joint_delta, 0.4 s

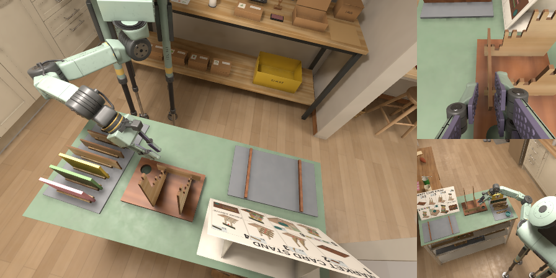R joints 61 88 -68 106 -72 72 -20, 757 64 154, 28 61 -74, 91 -41 1, 19. Torso joints 618. Base. Camera 1077 134 762, -49 17 -85, 16 98 10

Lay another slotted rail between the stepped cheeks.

R618470532545546557446509 B500500500
